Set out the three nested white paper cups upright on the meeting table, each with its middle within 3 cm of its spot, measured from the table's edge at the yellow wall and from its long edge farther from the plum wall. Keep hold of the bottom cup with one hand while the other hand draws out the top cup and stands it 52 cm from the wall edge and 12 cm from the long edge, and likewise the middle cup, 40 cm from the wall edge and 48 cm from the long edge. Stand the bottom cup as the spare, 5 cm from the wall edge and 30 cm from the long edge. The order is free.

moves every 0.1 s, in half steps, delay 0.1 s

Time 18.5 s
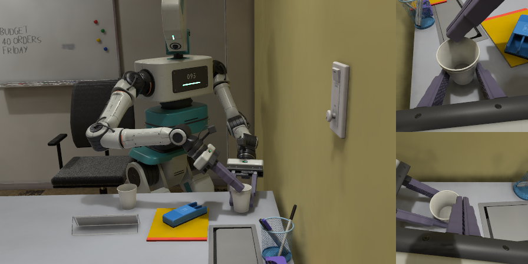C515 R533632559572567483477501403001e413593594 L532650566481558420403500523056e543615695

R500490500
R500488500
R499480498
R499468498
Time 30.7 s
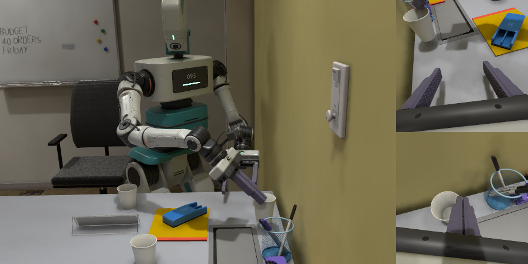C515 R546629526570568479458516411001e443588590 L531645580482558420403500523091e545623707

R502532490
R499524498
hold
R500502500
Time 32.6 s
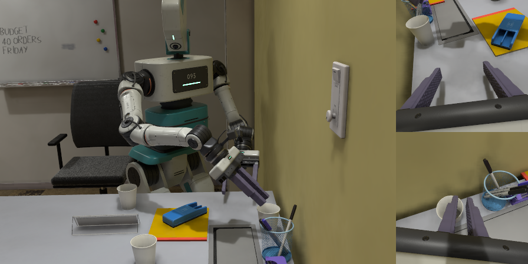C515 R545625525569568477454517413018e442587590 L531645580481558420403500523091e545623707

R431460536
R438468534502498500507
R449476528
R464482520
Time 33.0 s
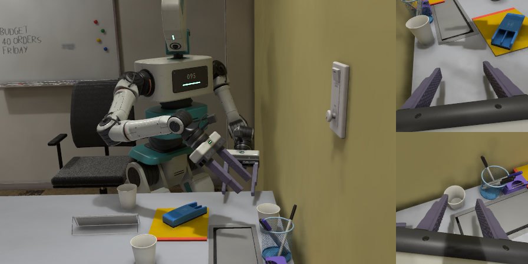C515 R530616532569568476454516413060e423586589 L531645580481558420403500523091e545623707

R481490510
R493498502
hold
hold
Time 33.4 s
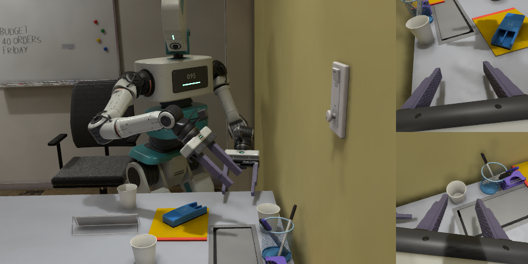C515 R525614535569568477454517413060e417585590 L531645580481558420403500523091e545623707

hold
hold
hold
hold
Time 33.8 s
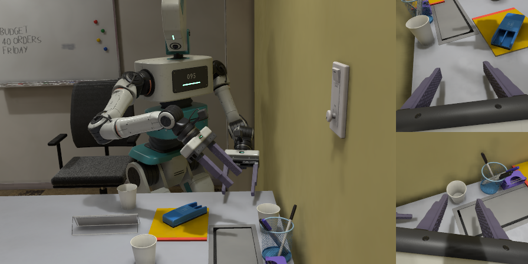C515 R525614535569569477455517413060e417585590 L531645580481558420403500523091e545623707

hold
hold
hold
hold
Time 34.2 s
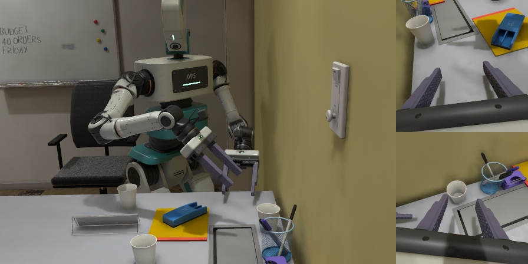C515 R525614535569569477455517413060e417585590 L531645580481558420403500523091e545623707

done
